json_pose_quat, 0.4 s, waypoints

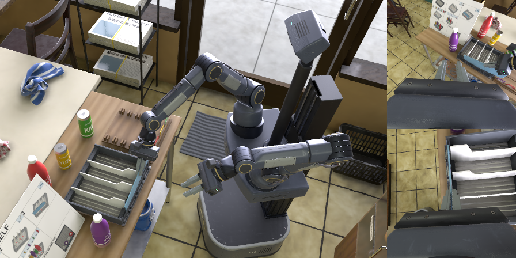R 598 109 924, 26 49 -83, 88 -47 0, 3. L 456 332 1137, 82 5 -58, 7 -100 0, 24. Base. Camera 656 1017 2383, -17 -59 -79, -98 18 8
{"right": {"position": [0.598, 0.109, 0.924], "rotation": [0.150, -0.820, -0.493, -0.249], "gripper": 0.003}, "left": {"position": [0.456, 0.332, 1.137], "rotation": [0.015, -0.887, -0.030, -0.460], "gripper": 0.024}, "base": [0.000, 0.000, 0.000]}

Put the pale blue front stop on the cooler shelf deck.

{"right": {"position": [0.601, 0.115, 0.949], "rotation": [0.188, -0.799, -0.483, -0.306], "gripper": 0.000}}
